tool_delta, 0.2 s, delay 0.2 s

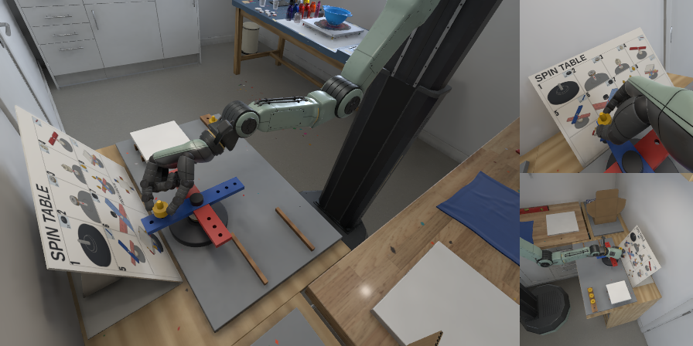R -162 465 337, -14 58 -80, -99 0 17, 14, tips 19 34 148, 20 79 150, 9 54 76, -13 51 68. Base. Camera 606, 8 71 70, 99 -11 0

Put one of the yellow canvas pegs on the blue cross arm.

R497500502500500500486t501515496i502485496m500500500r500500500 B500500500
